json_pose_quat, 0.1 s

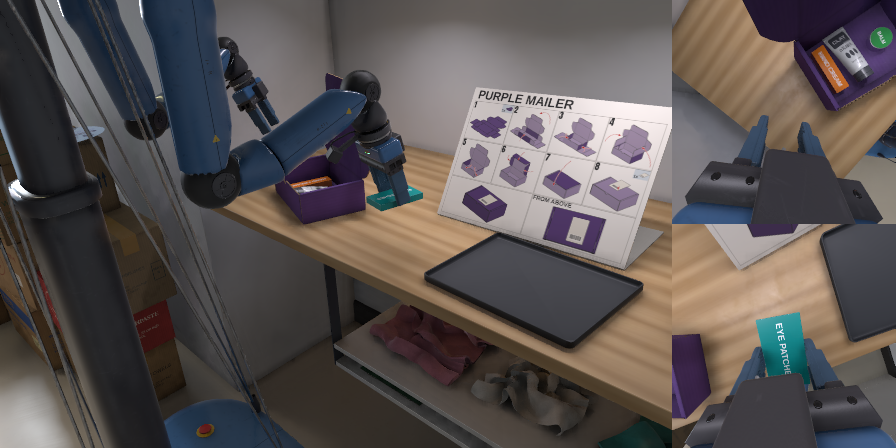R 428 -261 122, 25 -7 -97, -24 -97 1, 56. L 520 287 161, 31 -26 -92, -88 -45 -17, 44. Base. Camera -332 -992 559, 58 70 -43, 74 -67 -9
{"right": {"position": [0.428, -0.261, 0.122], "rotation": [0.020, 0.984, -0.120, 0.131], "gripper": 0.056}, "left": {"position": [0.520, 0.287, 0.161], "rotation": [0.027, 0.827, -0.524, 0.202], "gripper": 0.044}, "base": [0.000, 0.000, 0.000]}

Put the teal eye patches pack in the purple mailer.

{"right": {"position": [0.424, -0.198, 0.122], "rotation": [0.019, 0.982, -0.141, 0.128], "gripper": 0.046}}
